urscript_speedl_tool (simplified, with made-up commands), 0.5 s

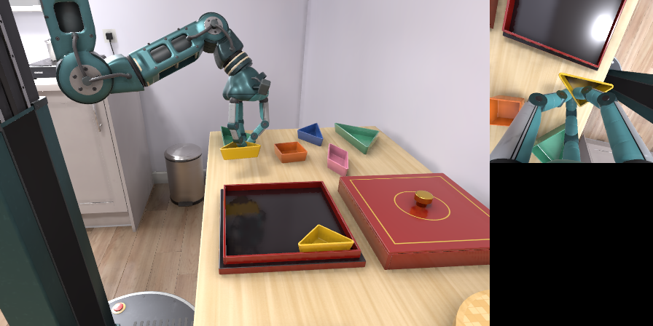R 0 281 648, 0 97 -24, -99 3 11, 0, tips 0 -7 151, 10 6 152, -5 3 152. Base. Camera 1239, 0 46 89, 100 1 0

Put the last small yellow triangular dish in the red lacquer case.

speedl(in_tool([0.178, -0.087, 0.030, -0.39, 0.02, 1.52]), a=5)
rq_move(236)
set_thumb([0.000, 0.000, 0.000])
set_index([0.000, 0.000, 0.000])
set_middle([0.000, 0.000, 0.000])
set_base([0.000, 0.000, 0.000])
